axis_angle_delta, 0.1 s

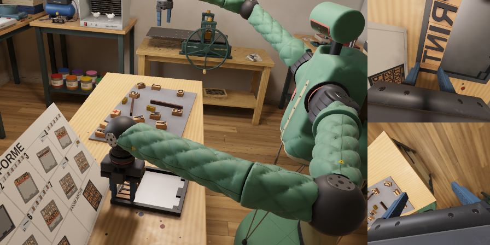R 857 -498 300, 0 0 -100, -22 -98 0, 110. L 696 627 31, 0 0 -100, -100 -1 0, 44. Base. Camera 456 1272 652, 11 -87 -48, -98 -17 8

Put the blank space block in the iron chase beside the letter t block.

right position: 0.0 0.0 0.0
left position: -0.1 0.0 0.0; rotation: -0.10 0.09 -0.99 0.5; gripper: 5.9
base: 0.0 0.0 0.0
